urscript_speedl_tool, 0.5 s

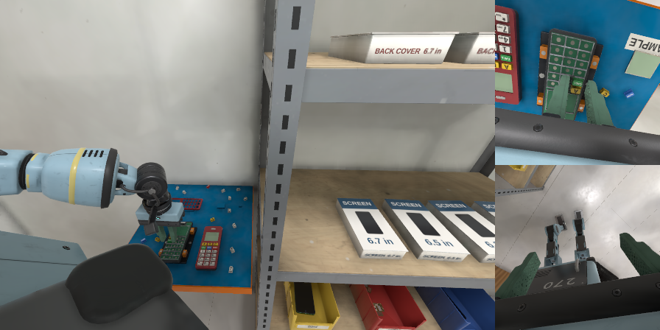R 223 188 -38, 0 100 -1, 78 0 -63, 110. L -236 493 393, -1 100 1, -100 -1 5, 23. Base. Head 39 32. Camera 546, 0 52 85, 100 0 0

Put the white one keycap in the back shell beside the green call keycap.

speedl(in_tool([0.000, 0.000, 0.000, 0.00, 0.00, 0.00]), a=5) # right
rq_move(0) # right
speedl(in_tool([-0.096, -0.180, -0.007, 0.07, -0.19, 1.10]), a=5) # left
rq_move(202) # left
set_base([0.000, 0.000, 0.000])
set_head([0.00, 0.00])
